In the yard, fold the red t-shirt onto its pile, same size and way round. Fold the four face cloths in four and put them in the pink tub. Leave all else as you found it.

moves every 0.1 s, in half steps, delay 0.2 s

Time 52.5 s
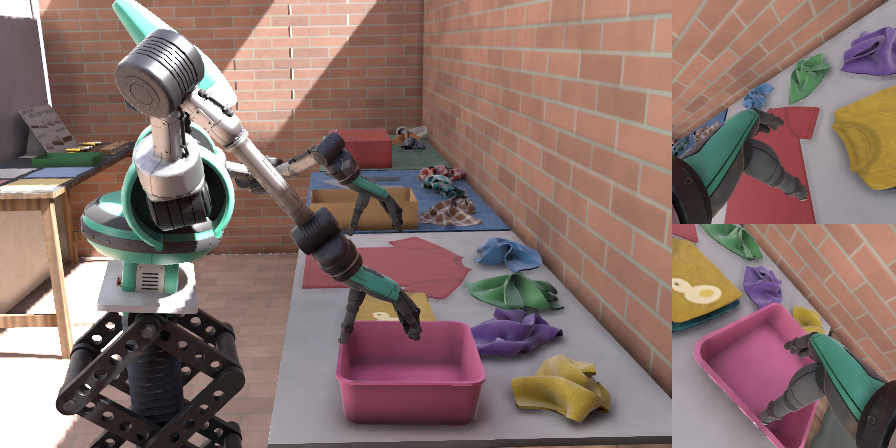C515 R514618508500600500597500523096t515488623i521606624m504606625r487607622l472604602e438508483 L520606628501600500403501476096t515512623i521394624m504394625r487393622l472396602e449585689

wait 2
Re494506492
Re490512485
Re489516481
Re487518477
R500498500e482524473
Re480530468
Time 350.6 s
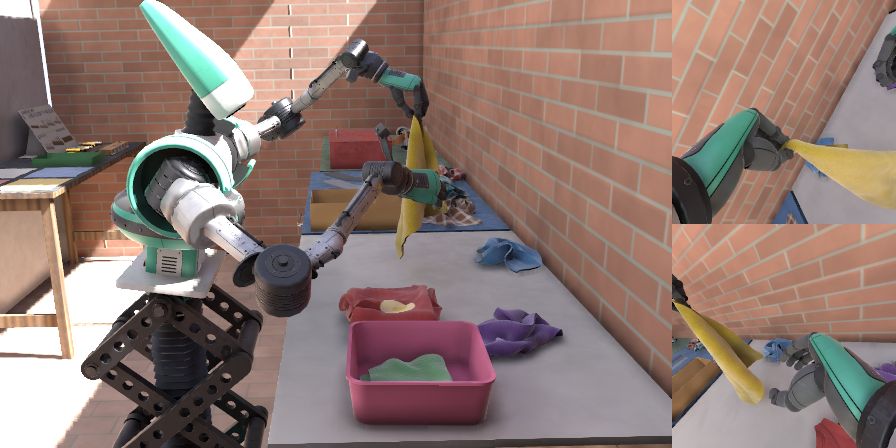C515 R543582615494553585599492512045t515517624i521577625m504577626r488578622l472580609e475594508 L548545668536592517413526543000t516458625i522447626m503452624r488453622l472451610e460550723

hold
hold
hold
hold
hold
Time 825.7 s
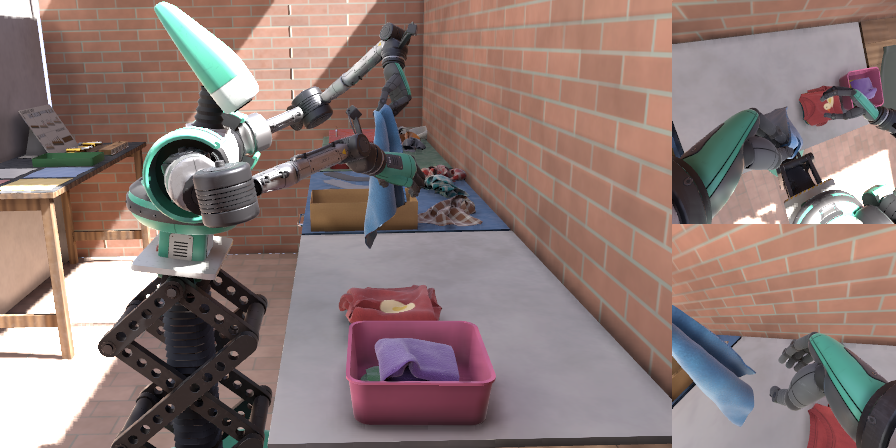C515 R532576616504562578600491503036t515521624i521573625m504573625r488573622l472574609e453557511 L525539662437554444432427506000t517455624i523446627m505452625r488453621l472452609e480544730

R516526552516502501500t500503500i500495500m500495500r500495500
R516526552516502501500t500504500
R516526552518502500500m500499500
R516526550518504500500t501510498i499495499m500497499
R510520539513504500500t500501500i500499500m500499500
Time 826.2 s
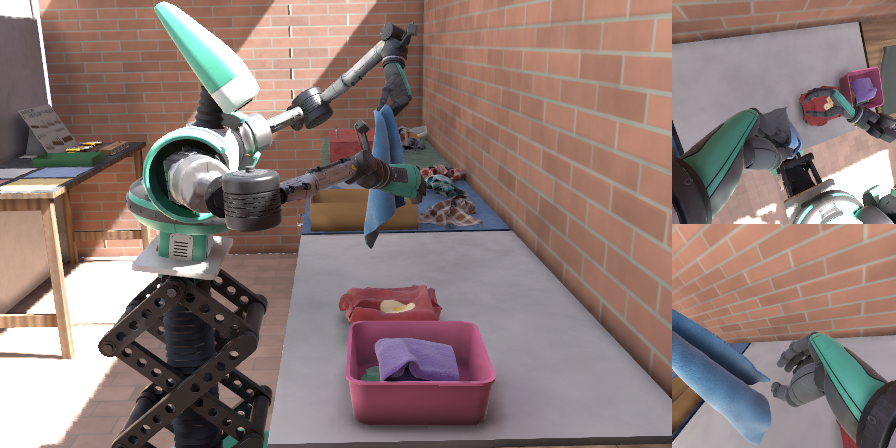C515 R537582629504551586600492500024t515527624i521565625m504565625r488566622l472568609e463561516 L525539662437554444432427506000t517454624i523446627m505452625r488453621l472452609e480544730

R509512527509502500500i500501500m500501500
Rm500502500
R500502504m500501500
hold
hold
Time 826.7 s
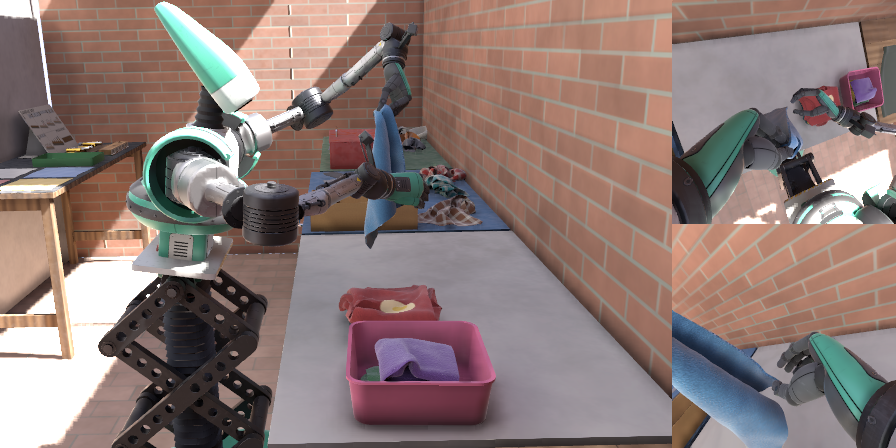C515 R539585636505544590600492498021t515529624i521565625m504566625r488566622l472568609e470568521 L525539662437554444432427506000t517454624i523446627m505452625r488453621l472452609e480544730

R501502506
R501506515
R501512524
R501514529
R500514531e521516521
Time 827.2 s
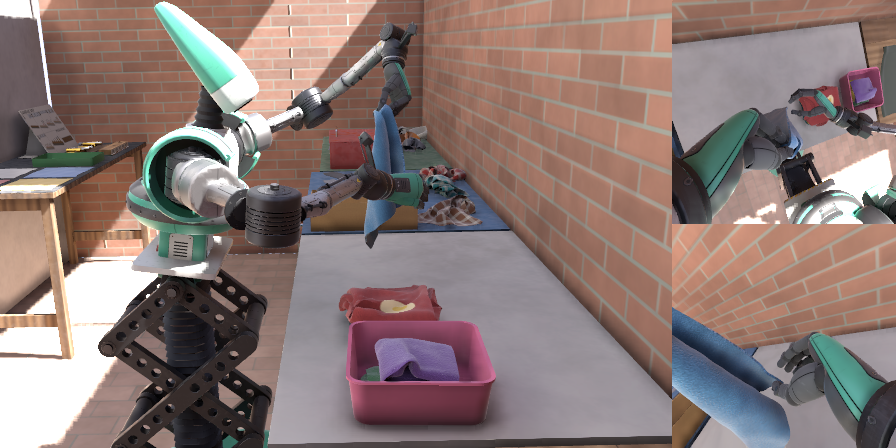C515 R539587639505544590600492498022t515529624i521565625m504565625r488566622l472568609e471569522 L525539662437554444432427506000t517454624i523446627m505452625r488453621l472452609e480544730

R500516531e519516522
R501512524e515512517
R502506517e511508513
Re505506506
R499500503
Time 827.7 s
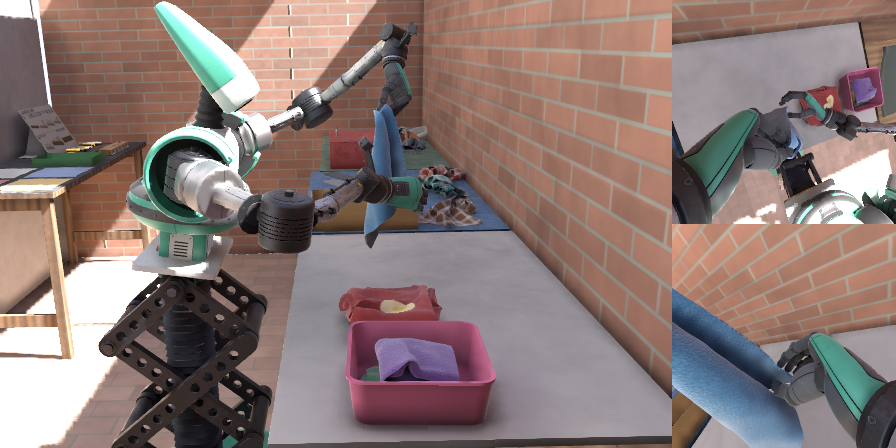C515 R540590646505544590600492498022t515529624i521565625m504565625r488566622l472568609e475573527 L525539662437554444432427506000t517454624i523446627m505452625r488453621l472452609e480544730

hold
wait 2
Rt500503500i500498500m500497500r500497500l500497500
Rt500505500i500495500m500495500r500495500l500495500
Rm500495500r500495500l500495500
Rt500504500i500495500m500495500r500495500l500495500
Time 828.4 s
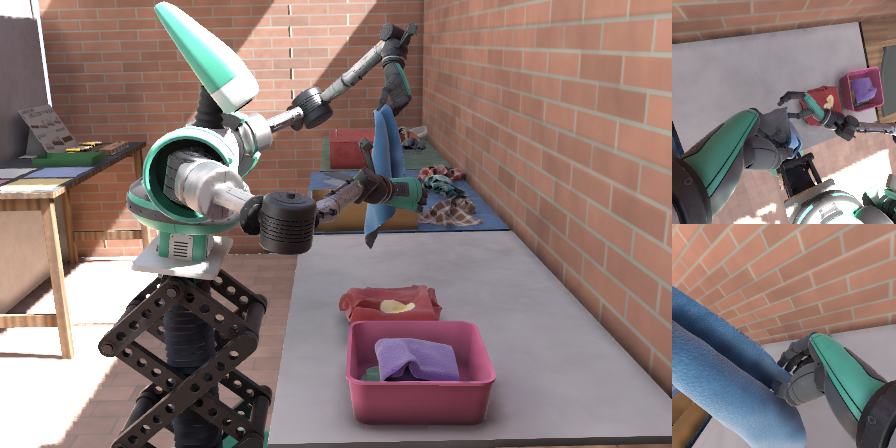C515 R540591647505544590600492498021t515529624i521565625m504565625r488565622l472567609e476574528 L525539662437554444432427506000t517454624i523446627m505452625r488453621l472452609e480544730

Rt500504500i500495500m500495500r500495500l500495500
Rt500504500i500495500m500495500r500495500l500495500
Rt500504500i500495500m500495500r500495500l500495500
Rt500504500i500495500m500495500r500495500l500495500
Rt500504500i500494500m500495500r500495500l500495500
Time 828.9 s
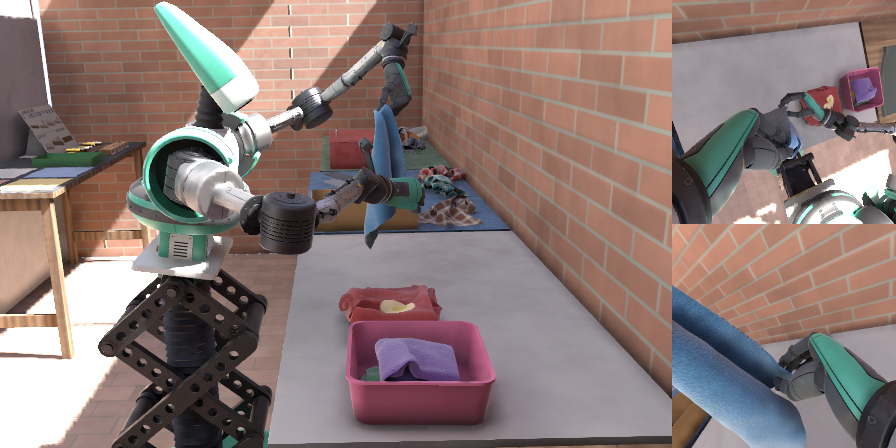C515 R540591647505544590600492498006t515536624i521557625m504557625r488557622l472559609e476574528 L525539662437554444432427506000t517454624i523446627m505452625r488453621l472452609e480544730

Rt500505500i500494499m500494500r500495500l500495500
Rt500507499i500493498m500494499r500495500l500495500
Rt500510497i499493498m500497498
Rt502525490i498485494m501493496
Rt504537481i497478490m501489494
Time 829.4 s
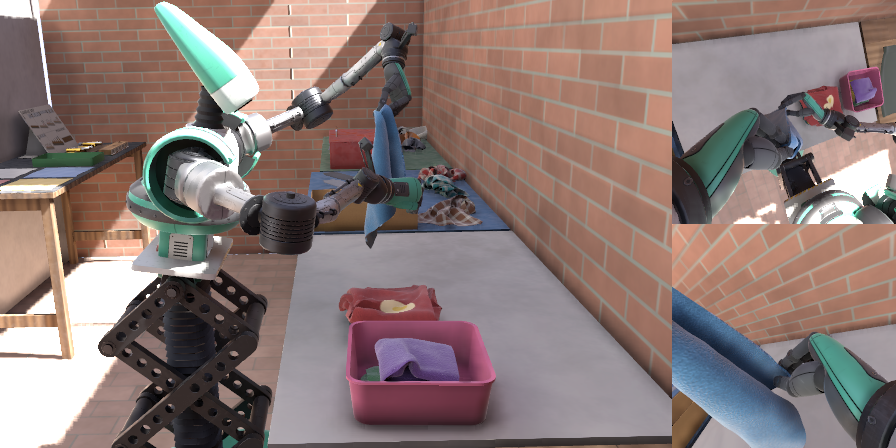C515 R540591647505544590600492498000t515537626i522552626m504551627r488549622l472551609e476574528 L525539662437554444432427506000t517454624i523446627m505452625r488453621l472452609e480544730

Rt505541478i497476489m501488494
hold
hold
Ri497476488
hold
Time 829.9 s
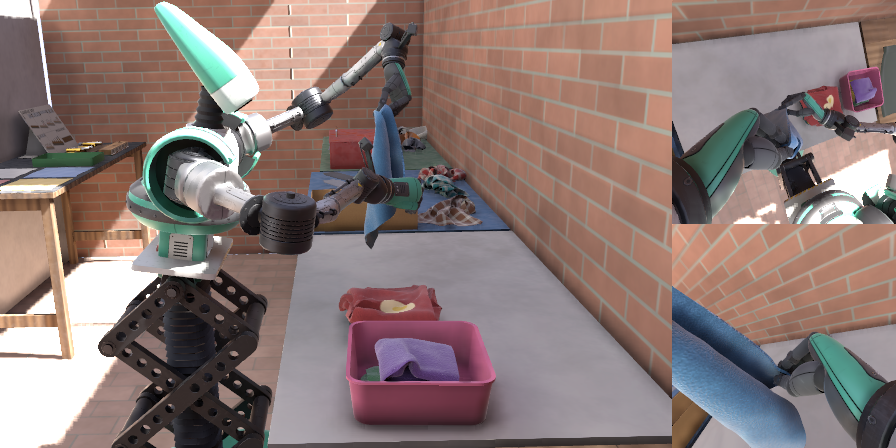C515 R540591647505544590600492498000t516539625i522551626m502548625r488547622l472549609e476574528 L525539662437554444432427506000t517454624i523446627m505452625r488453621l472452609e480544730

hold
hold
hold
hold
hold
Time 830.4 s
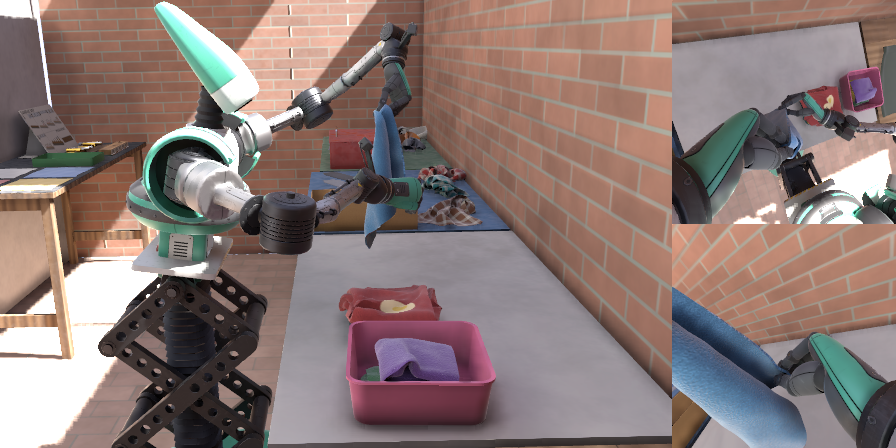C515 R540591647505544590600492498000t516540625i521552626m502548625r488547622l472549609e476574528 L525539662437554444432427506000t517454624i523446627m505452625r488453621l472452609e480544730

R498496496495500498500 L497498508502504495500
R496492491489500496500 L497498517505506487500
R493486490484498494500 L495498527506508479500
R490482489479496493500 L494500534508508476500
R490480489476496492500 L496502538509510473500
R490480489476496492500e499452498 L496504538511510472500
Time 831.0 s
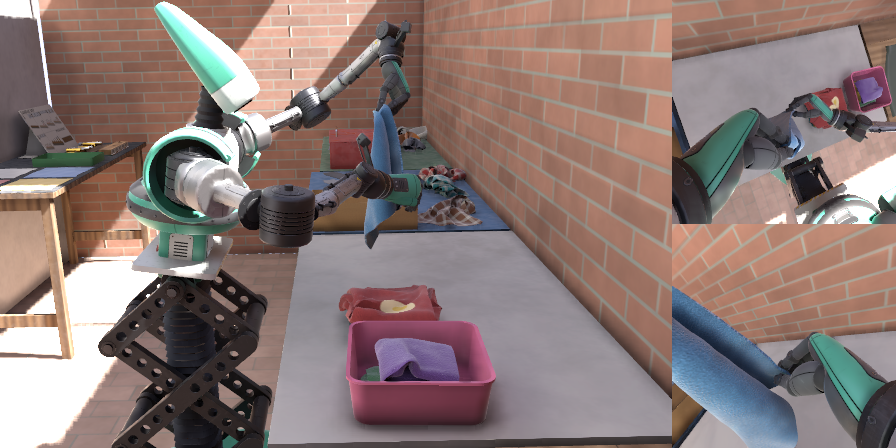C515 R539589645506551586599489500000t516540625i521552626m502548625r488547622l472549609e476571527 L525539667441562448425434507000t517455624i523446627m505452625r488453621l472452609e479544732

R490478489474498493500 L495506536511510472500
R490476489473498491500 L495506536510508471500
R487478491473496491500 L497510535510508471500
R488478493474496493500m503490494 L497512535511510472500
R488478493474496493500 L498518532509512473500
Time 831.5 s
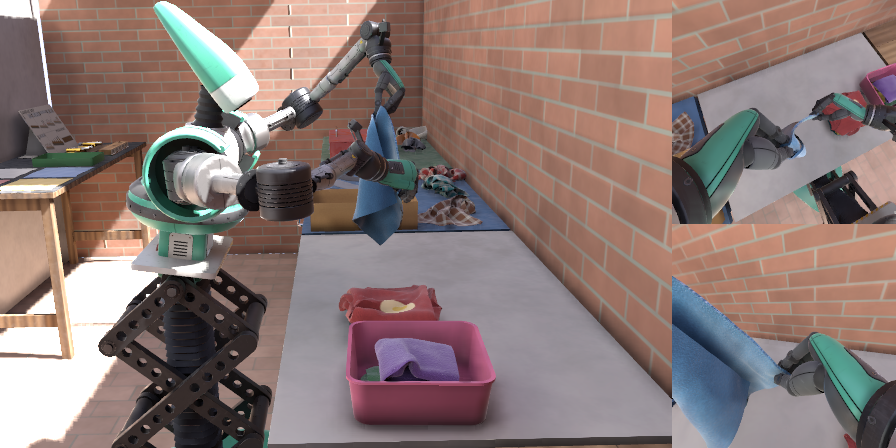C515 R536584641508569572598482505000t516540625i521552626m502548625r488547622l472549609e476559526 L524542677456580459411455508000t517455624i523446627m505452625r488453621l472452609e473545739

R488476495476496492500 L497520530509510473500
R488476497475498490500 L497522530510510471500
R487478500473498491500 L496522529510510471500
R485478501474496493500e505462515 L496526529510510471500
R487478500476496492500e504464518 L497528526508510471500
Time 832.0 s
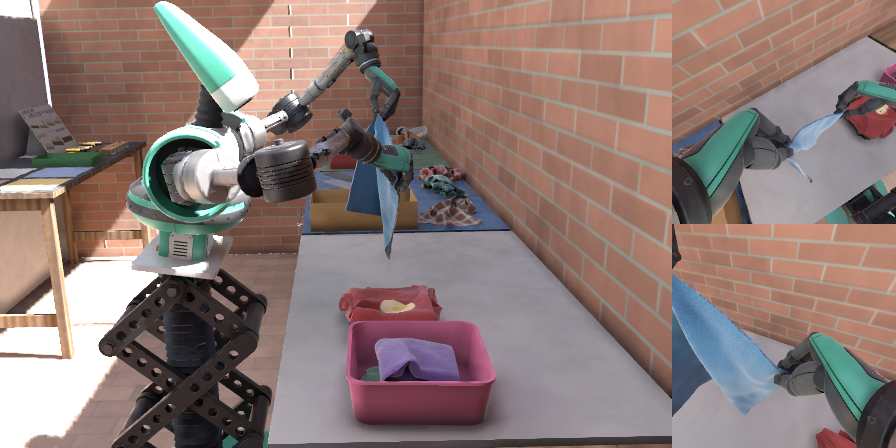C515 R533579639513582555596477513000t516540625i521552626m503549625r488547622l472549609e476551528 L525547685474592471404477513000t517455624i523446627m505453625r488453621l472452609e465549747

R487480500475498490500e504466518 L497532526509510473500
R486480503473496491500 L498532523509510473500
R485478505474496493500 L497534521510510471500
R486478507476498492500 L498536519510510471500
R484480508476498492500 L498538519508510471500
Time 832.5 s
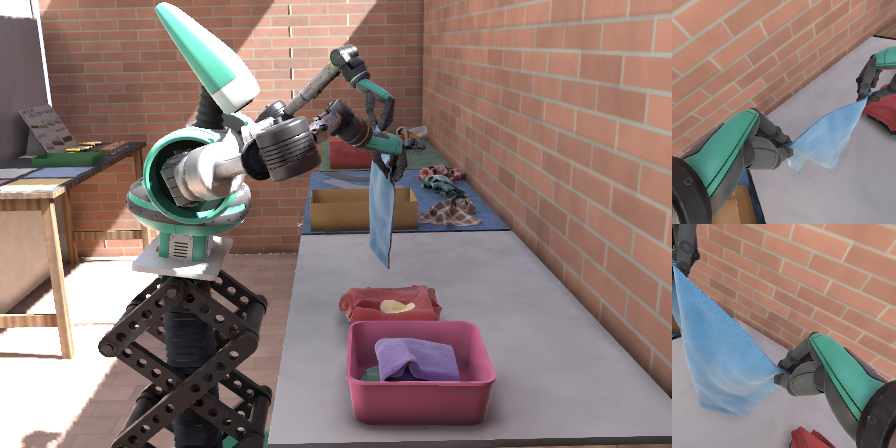C515 R530574639518592536594473522000t516540625i521552626m503549625r488547622l472549609e477542532 L525555692496598480402500521000t517455624i523446627m505453625r488453621l472452609e453555755

R486482509474496493500 L498538519509510473500
R487484511476496492500 L498536514510508475500
R489486510480498492500 L499532512507508479500
R490490507484498494500 L500526509505506482500
R492492506489498496500 L499520507505504487500
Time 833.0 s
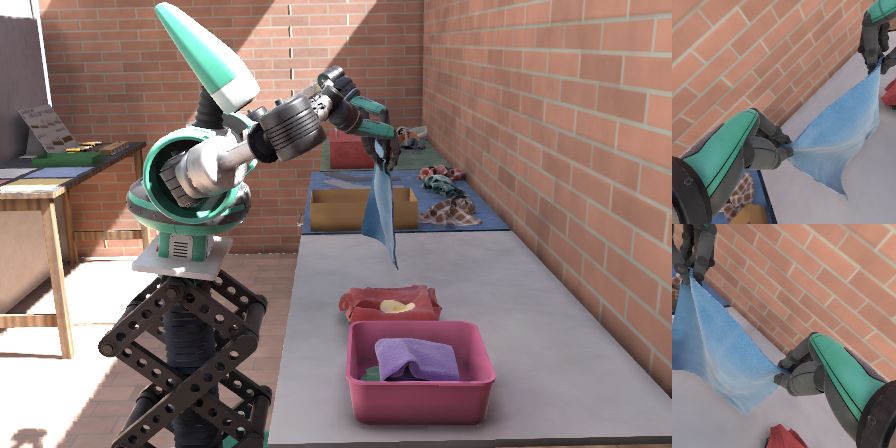C515 R527570640524596516591472530000t516540625i521552626m503549625r488547622l472549609e479535539 L526565697518598489407521530000t517455624i523446627m505453625r488453621l472452609e438559760

R495496504495500498500 L499510503503502492500
L500504500
hold
hold
hold
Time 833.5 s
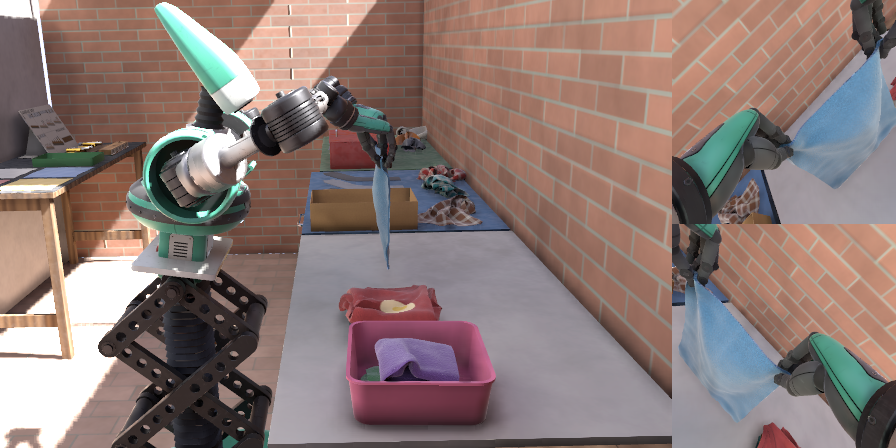C515 R526568641526596510590472532000t516540625i521552626m503549625r488547622l472549609e480531543 L526569698526596491410528533000t517455624i523446627m505453625r488453621l472452609e430560761

hold
hold
hold
hold
R502512499e500500500 L502512499
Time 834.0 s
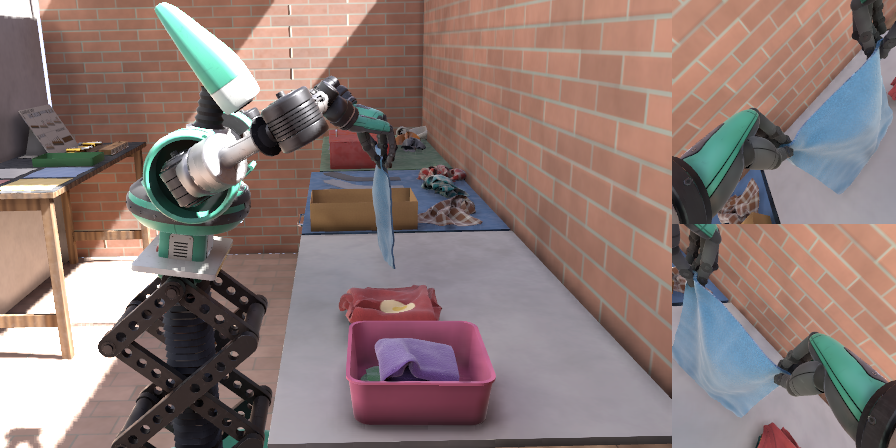C515 R526568641526596510590472532000t516540625i521552626m503549625r488547622l472549609e480531543 L526569698526596491410528533000t517455624i523446627m505453625r488453621l472452609e430560761

R506526499e502504499 L505526502
R511538499498498501500 L510538502
R514544497499498503500 L514544502501500502500
R519544498499500503500 L521544501
R526542498 L525542501501500502500
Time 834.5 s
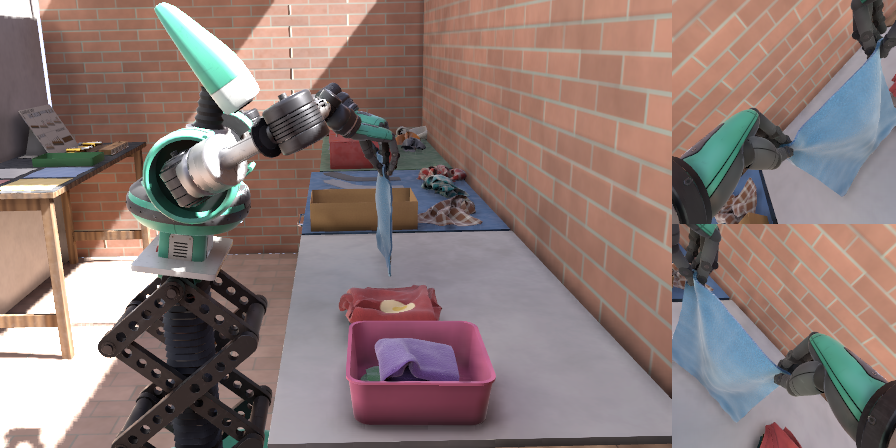C515 R527574641526596509590473533000t516540625i521552626m503549625r488547622l472549609e481533543 L527575698526596491410527533000t517455624i523446627m505453625r488453621l472452609e430561761

R531538500499500503500 L531538500502500504500
R538532500498500505500 L538534500502500504500
R545528500498500505500e511508513 L544528499502500504500
R549526501498500505500 L548528499503500505500
R549526501 L549526501
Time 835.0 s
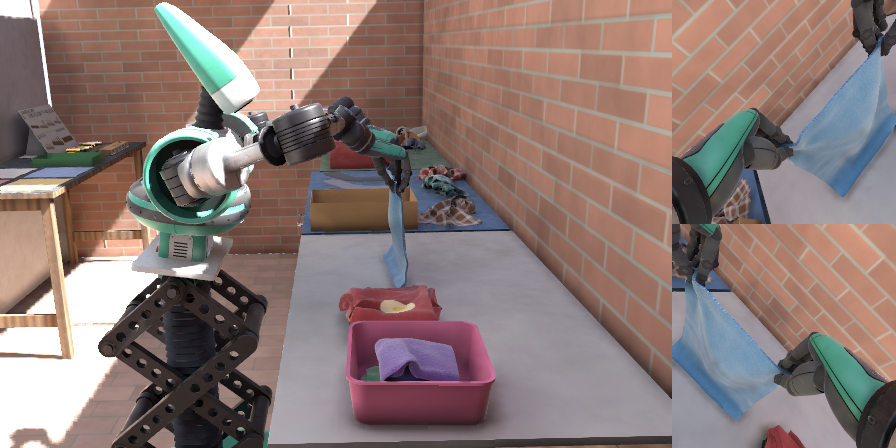C515 R535584641522597508591476533000t516540625i521552626m503549625r488547622l472549609e484538544 L535585699522597492409524533000t517455624i523446627m505453625r488453621l472452609e435562761

R547528500499500503500 L547528500501500502500
R544532499 L542530500e534504488
R540532500 L540534500e529502490
R538534500 L538534501
R538538500 L538538500
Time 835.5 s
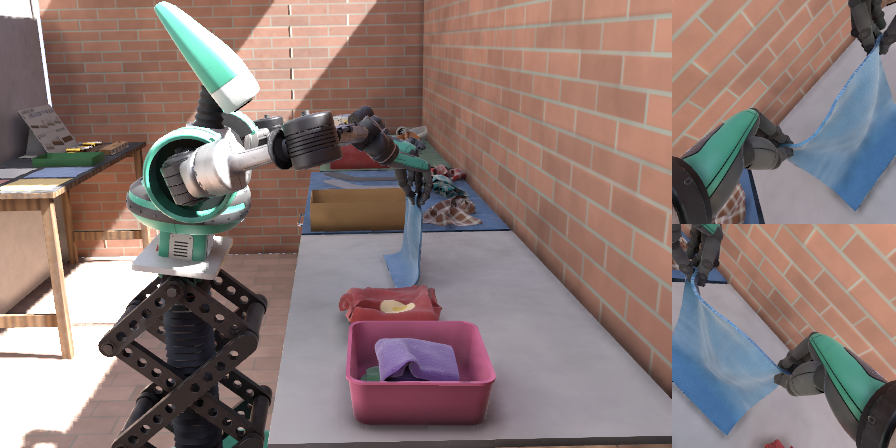C515 R547592641519598507592479533000t516540625i521552626m503549625r488547622l472549609e487542548 L548592698519598493408521534000t517455624i523446627m505453625r488453621l472452609e446565758

R540534500 L539534499
R538538500e511514517 L537540498
R536538500502500499500 L535540499
R536536500503500496500 L534538501501500497500
R530538499 L531534500500500496500
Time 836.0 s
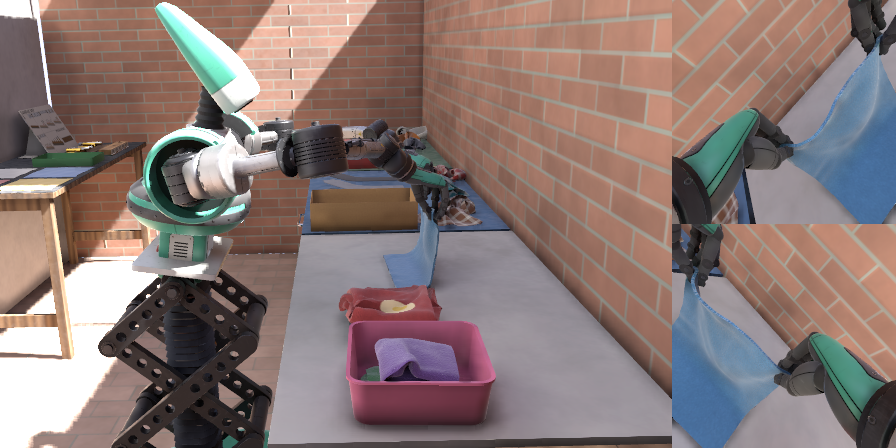C515 R558602641519598507592479533000t516540625i521552626m503549625r488547622l472549609e490547551 L558603698519598493408521534000t517455624i523446627m505453625r488453621l472452609e453567755

R528530498502500495500 L529530499497500495500
R521522501 L521524501
R513516500 L513516500500500496500
R507508501501500497500 L506508499
hold
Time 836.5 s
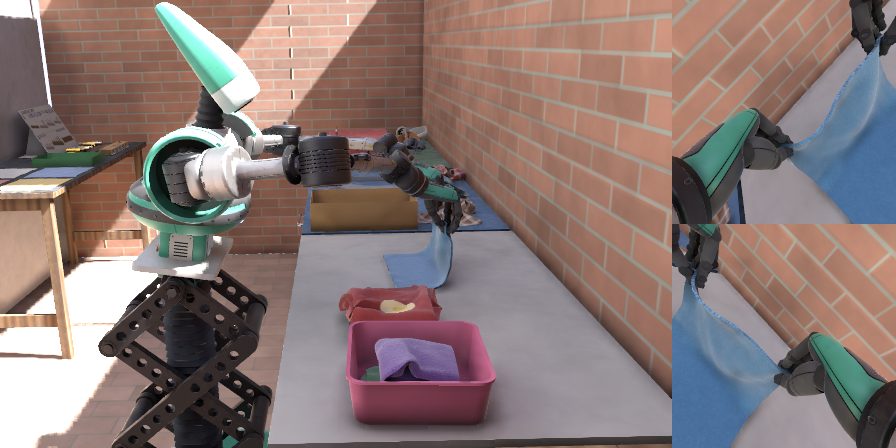C515 R565610641522597508591476533000t516540625i521552626m503549625r488547622l472549609e492553554 L565610698522597491409523533000t517455624i523446627m505453625r488453621l472452609e458570752

hold
hold
hold
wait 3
R490504498499502498500 L489504501499498498500
R479508497501502497500 L478508500498496496500
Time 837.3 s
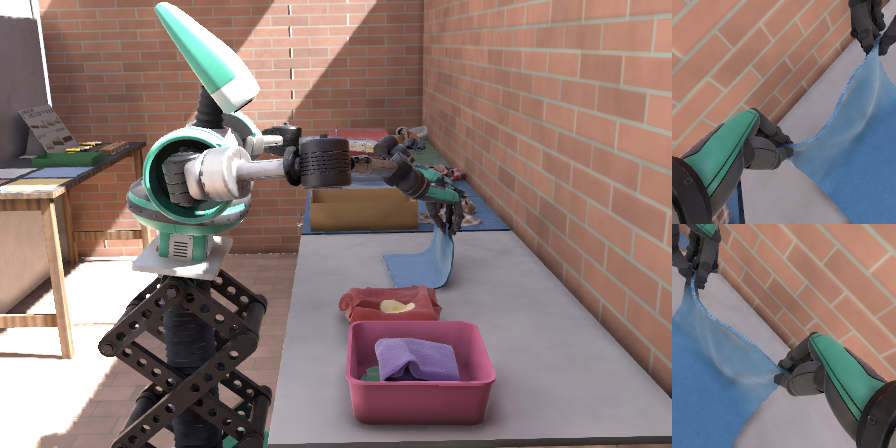C515 R566611641523597509591475533000t516540625i521552626m503549625r488547622l472549609e493554554 L566611698523597492409524533000t517455624i523446627m505453625r488453621l472452609e459570752

R470514497504502494500 L466514499497496495500
R466518499503504492500 L460516495498494492500
R465524497503506492500e497510488 L458524496498494492500
R465528497502506495500 L460526495497494493500
R465530497502504495500 L461530497497494495500
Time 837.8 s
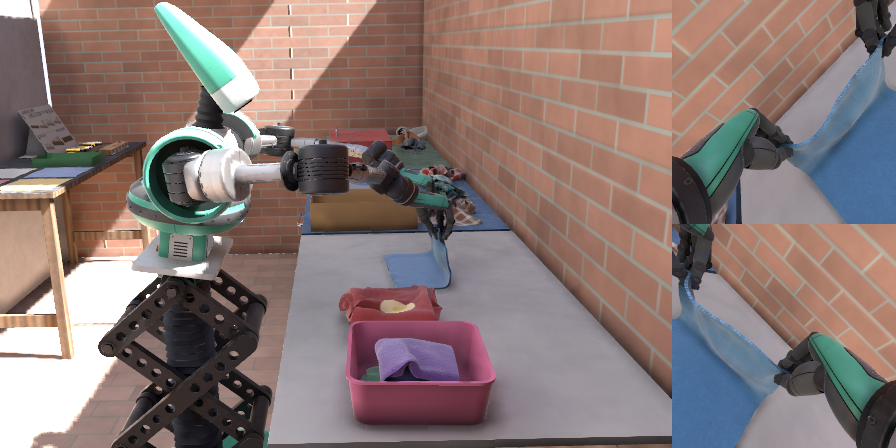C515 R560614640528596509591471530000t516540625i521552626m503549625r488547622l472549609e492556551 L559614698528596492409529529000t517455624i523446627m505453625r488453621l472452609e453571755

R465534497501506493500 L461534497499494494500
R468536498503506492500 L463536498499494494500
R470538499502504495500 L467538496497494495500
R474540497501504497500 L470538497497496495500
R477540498501504497500e502522504 L471538496498496496500
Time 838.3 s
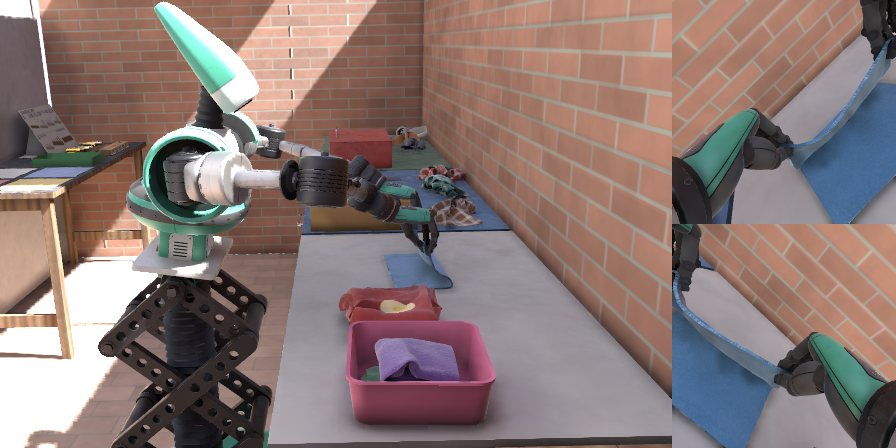C515 R551623639534593510590464525000t516540625i521552626m503549625r488547622l472549609e491561549 L549623697534594492409535523000t517455624i523446627m505453624r488453621l472452609e444572758

R479538499501502497500e501518502 L477536498
R482536500501500497500e500520504 L481534498501498497500e489516501
R487530500501502497500 L485530496e486530498
R489526501 L487526495499498498500e480544496
R493522499 L490522498e477552493
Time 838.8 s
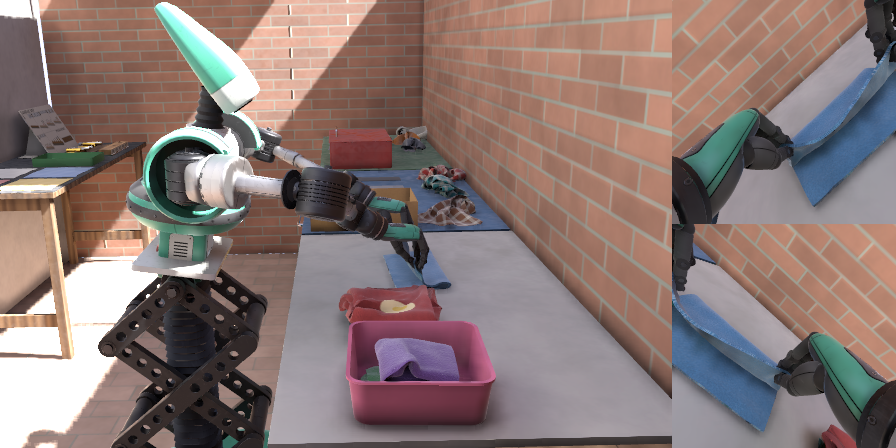C515 R546633639537592510590462523000t516540625i522552626m503549625r488547622l472549609e491567550 L543632697537592492410538521000t518455624i523447627m505453624r488453621l472452609e441574759

R493520499499500498500 L491520500e473554491
R493520499 L492520502e472552489
R494518501 L492518502e474548488
R496514500 L495514503501498497500e482534491
Le491518495
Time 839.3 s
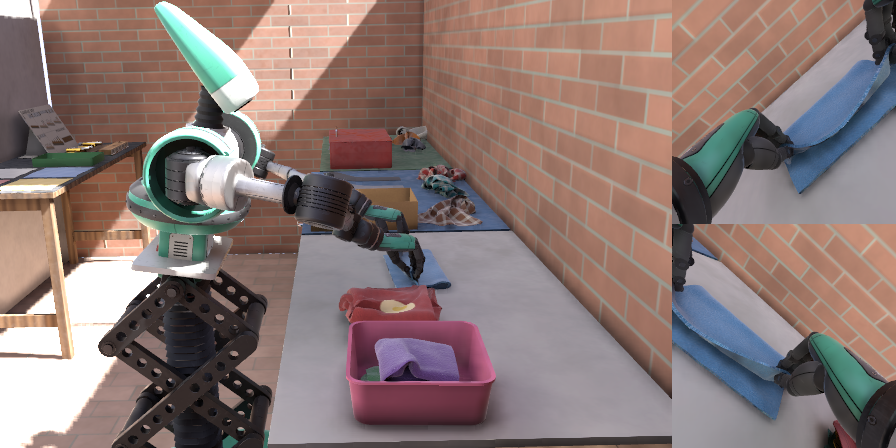C515 R544639639538592509589461522000t516540625i522552626m503549625r488547622l472549609e491571551 L541638696537592491410538520000t518455624i523447627m505453624r488453621l472452609e435586757

L500502500
hold
hold
R496500500 L496500500501500502500
R493500499501500502500 L494498501500500504500
R493500499 L494498501501500506500
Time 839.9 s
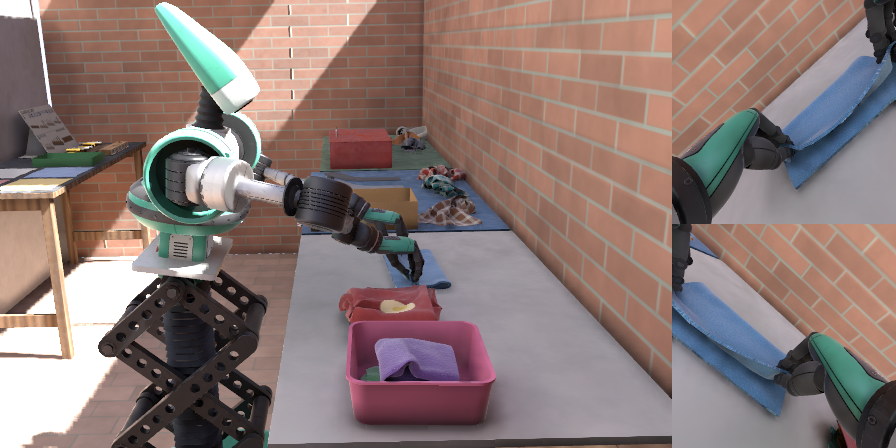C515 R544640639538592509589461522000t516540625i522552626m503549625r488547622l472549609e491572551 L541639697539592492410539519000t518455624i523447627m505453624r488453621l472452609e432591756

R496498500499500503500 L496498500
L497500499501500502500
R498498501
hold
hold
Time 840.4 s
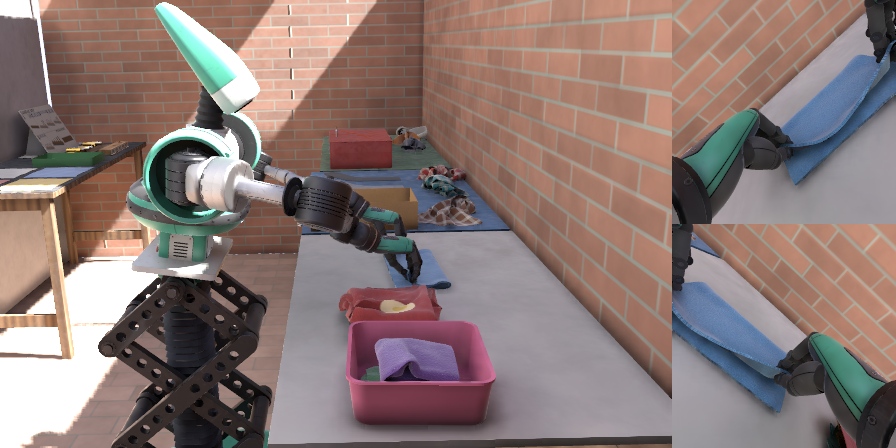C515 R542640639536593509590462522000t516540625i522552626m503549625r488547622l472549609e491572550 L539639697535593492409536519000t518455624i523447627m505453624r488453621l472452609e433590756

L500498500i496523489m500508495l500499500
R500498500501500502500t502527487i498485493m501497497r499506501l499505501 L500496500501500502500t501478488i497517493m500501498r499494501l499494501
R500496500t500503497i499503499m501511500r499513501l499514501 Lt498503498i499499498m499488500r499483502l498486501
R500496500499500503500t499485500i500515500m500519500r499521500l500521501 L500496500499500503500t498520500i499486499m500483501r499480501l499480500
R500496500t499481500i500517500m501517500r500515500l500516500 L500496500499500503500t498522501i499484499m500477502r501486500l500485500
R500494500499500503500t500481501i500516499m501514500r501508499l501507499 L500494500501500502500t498520501i499484498m500482501r501492499l501492499
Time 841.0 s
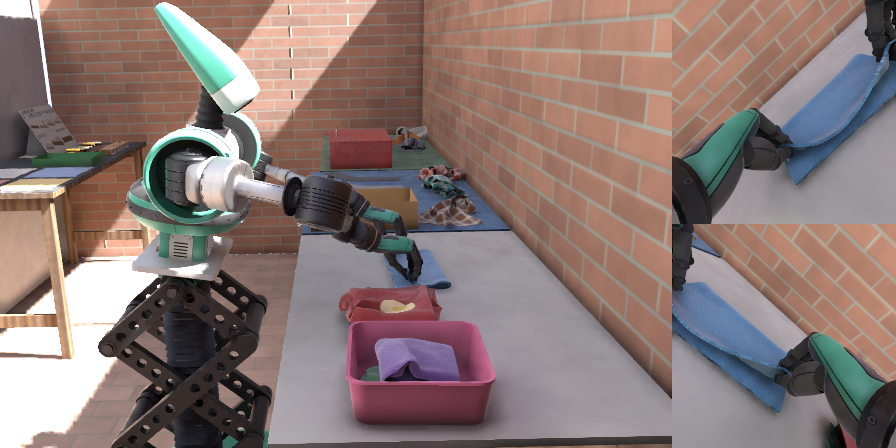C515 R542640639536593509590463522000t516541624i520554626m503552625r487553622l471555610e491572550 L539639697534594493408535520000t517456624i522445627m504451623r487447622l471445610e433589756

Rt500492500i500507499m501506500r501505499l501504499 L500496500501500502500t499508500i499493499m500491500r501495499l501495499
R500496500t500499500i500501499m500502500l501503499 L500496500501500502500t500501500i500499500m500499500
Rr500503500 L500498500501500502500l501497500
Rm500499500
Li500501500
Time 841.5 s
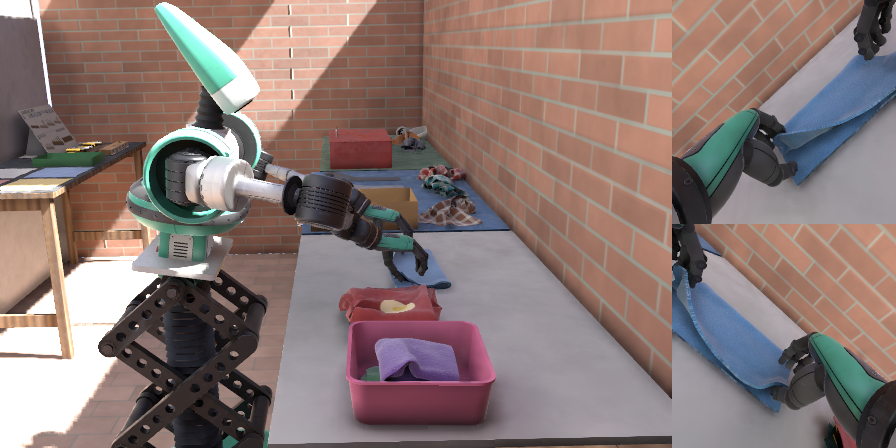C515 R542639639534594509591465522034t515522624i521572625m504571625r488570621l473572609e491571550 L539638697532594493408533520035t515478624i521428625m504428625r488430622l472428609e434589756

hold
R500496500499500503500 L500496500
R496486500498500505500 L496486500500500504500
R491474500499500507500 L493474499502500508500
R488466499498500510500e500470496 L490464498503500510500
R488460499496500511500 L488460499503500512500
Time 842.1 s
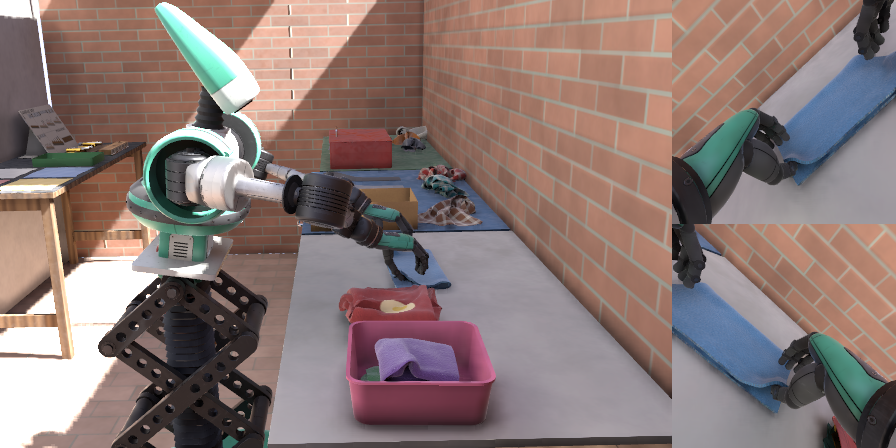C515 R542638639532594508592467523032t515523624i521571625m504571625r487571622l473573609e492570550 L539637697531595493407532520033t515477624i521430625m504429625r488429621l473427609e434588757

R495458503496496511500 L488460503503500510500
R500460504498492510500 L489462505
R507462510497484508500 L491466513499500503500
R509464514496478506500 L494470519
R505476511499484503500 L496482515501500502500
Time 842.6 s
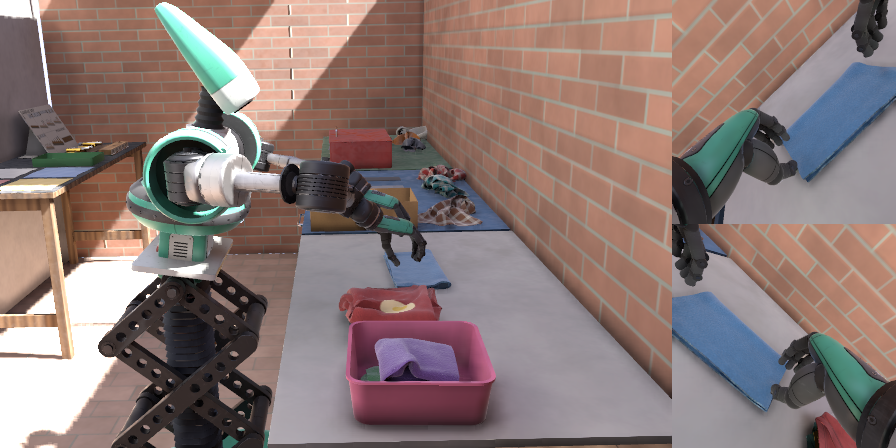C515 R540628639524597507593475525032t515523624i521571625m504571625r487571622l473573609e491563549 L536628697524597495405524520033t515477624i521430625m504429625r488429621l473427609e435581758

R502490504
L500498500
R500500500500500500500
R501498502500498500500t500496500i500503500m500503500r500504500l500504500 L499498503
R504486509499484503500t500491500i500509500m500509500r500509500l500509500e498482501 L498490514
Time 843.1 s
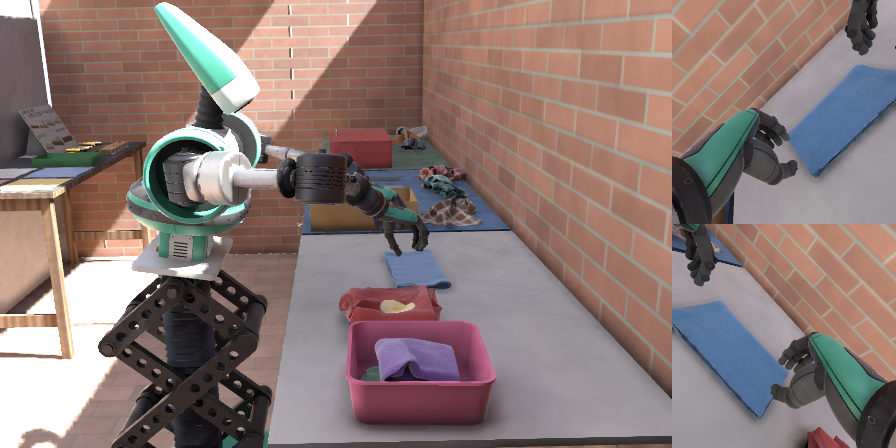C515 R541623641520598508591478535032t515523624i521571625m504571625r487571622l473573609e491559548 L535624700522597495405523520033t515477624i521430625m504429625r488429621l473427609e434576760

R509476518497468504500t500486500i500514500m500514500r500513500l500514500e496474497 L494480525
R511474523497460504500t500483500i500516500m500517500r500515500l500516499e498470505 L493476530
R510484524497460504500t500484500i500515500m500515500r500515500l500514497 L493478530
R509488522497464504500m500510500 L495480527
R507496519496466506500 L493482523
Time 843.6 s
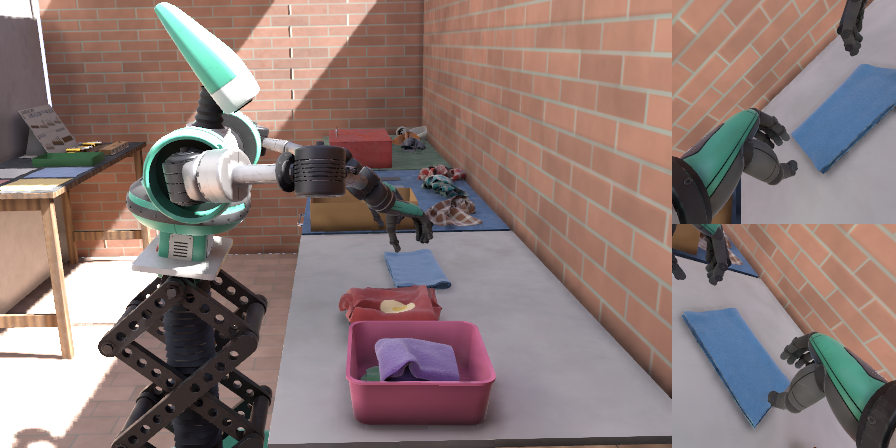C515 R542620645516598510583481552060t515510624i521585625m504585625r487584622l473588609e490555548 L534621704523597495405523520033t515477624i521430625m504429625r488429621l473427609e431569761

R506498517497468504500r500502500 L493482521
R506500517497468504500l499503499 L494482521
R504500518497468504500 L494484519
R504500518496468502500 L494484519
R506502517496470502500 L494484519
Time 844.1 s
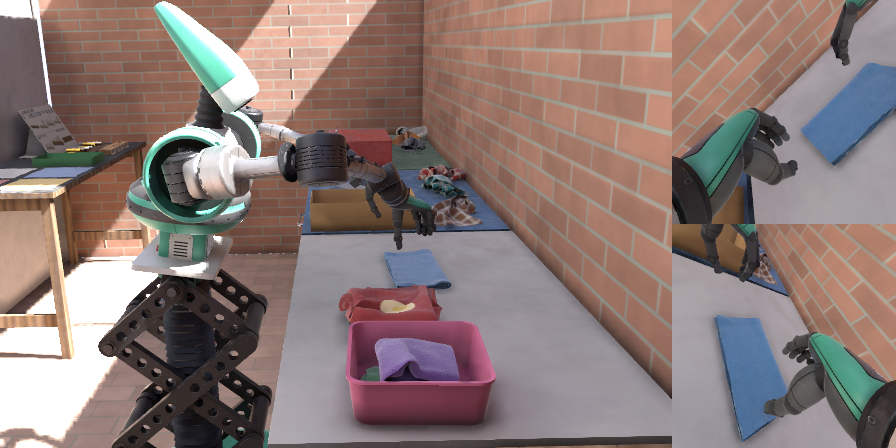C515 R544619650509599511564485576080t515499624i521594625m504594625r487595622l473593608e491551552 L532616710522597495405523520033t515477624i521430625m504429625r488429621l473427609e427557761

R504502518495468503500 L494484519
R503504516495468503500 L494484519500502500500
R503506516496468502500 L494486519
R503508516496468500500 L494488516
R503508516496468500500 L494490514
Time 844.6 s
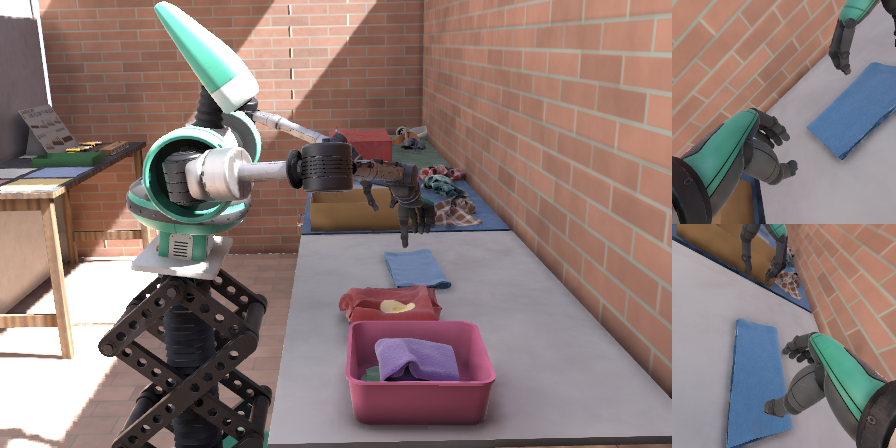C515 R545619655504600509540490591080t515499624i521594625m504594625r487595622l473596607e494557557 L531612715522597495405523521033t515477624i521430625m504429625r488429621l473427609e424548760

R502510517496468500500 L494490514
R502512517496468500500 L494490514
R501514515496472500500 L495492512
R502514513498476501500e505514533 L496496511500502500500
R500510509498480501500 L497498508
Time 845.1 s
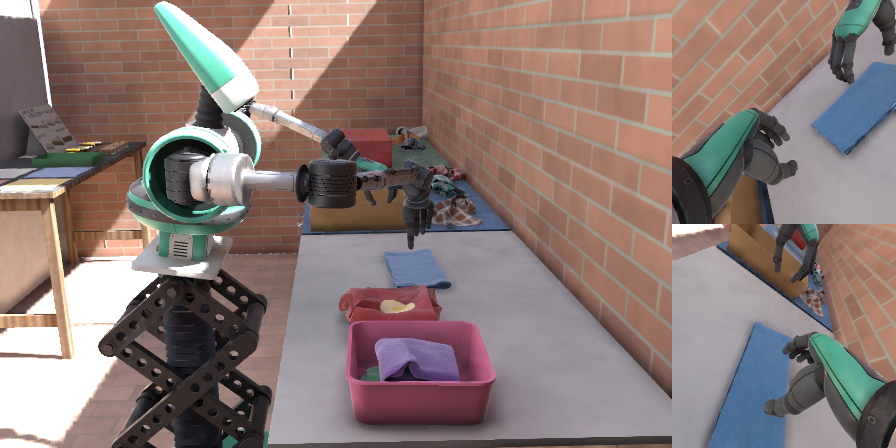C515 R546622659501600506513494599080t515499624i521594625m504594625r487595622l473596607e496565565 L529609719522597495405523521033t515477624i521430625m504429625r488429621l473427609e422541758

R500508504497486499500 L496498506
R500504504499492498500
R500502500
hold
hold
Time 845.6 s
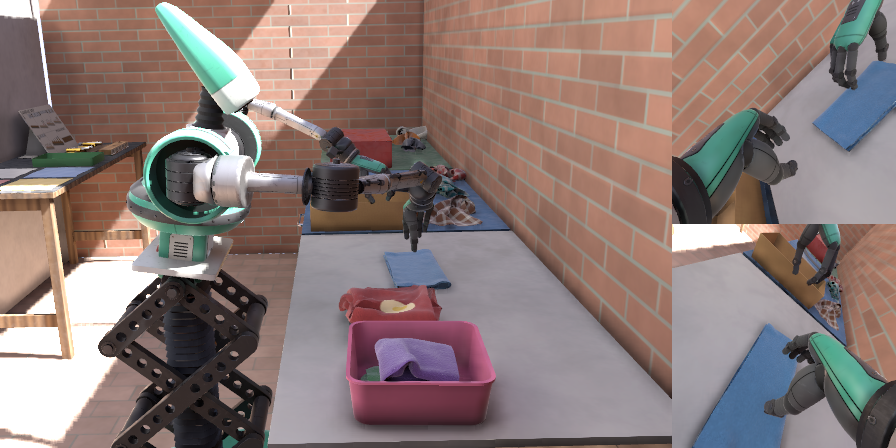C515 R546624661500600504497496600080t515499624i521594625m504594625r487595622l473596607e497568571 L528609721522597495405523522033t515477624i521430625m504429625r488429621l473427609e420538757

R501506506
R503512510498500501500
R503520514
R505524515
R503528516499498498500
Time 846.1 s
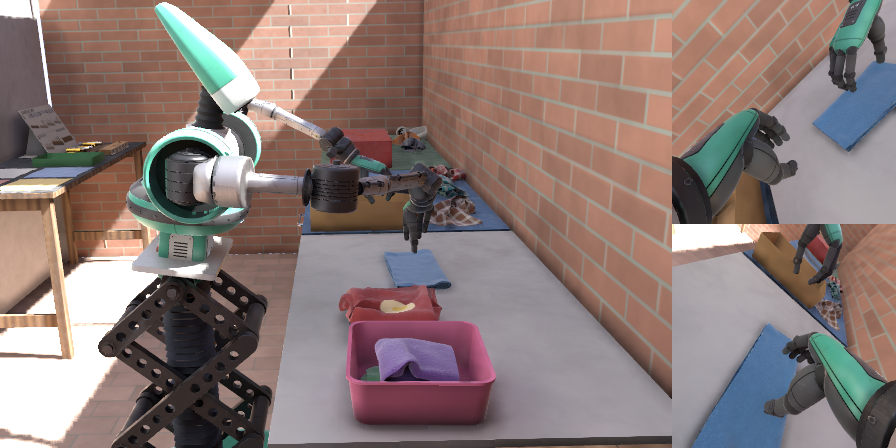C515 R546626662500600504496496600080t515499624i521594625m504594625r487595622l473596607e497569573 L528609721522597495405523522033t515477624i521430625m504429625r488429621l473427609e421538757

R503530516
R503530514498498501500
R501530511
R500530509
R501532506
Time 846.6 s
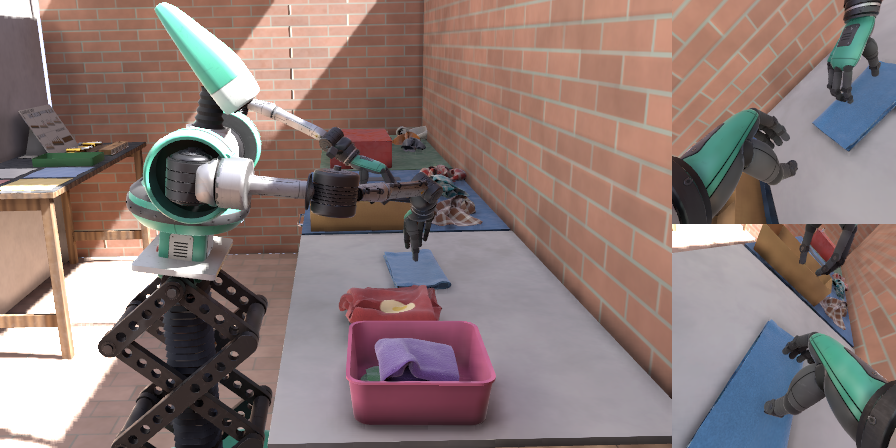C515 R547633666500600502495498600080t515499624i521594625m504594625r487595622l473596607e496573580 L528609721522597495405523522033t515477624i521430625m504429625r488429621l473427609e421538757

R498530505
R499526503
R498520501
R498514501
R498508501
